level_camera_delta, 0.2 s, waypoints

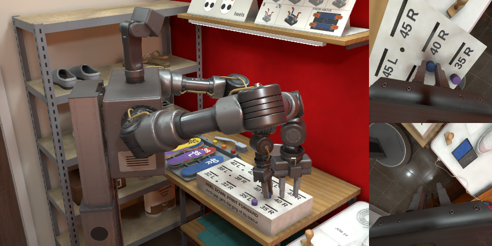R 296 697 1083, 0 100 0, 100 0 8, 32. L 297 890 1382, 15 98 -11, -59 0 -80, 22. Base. Camera 1722, -1 39 92, 100 4 0

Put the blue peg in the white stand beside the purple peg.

R500500500 L500500500500500500514 B500500500
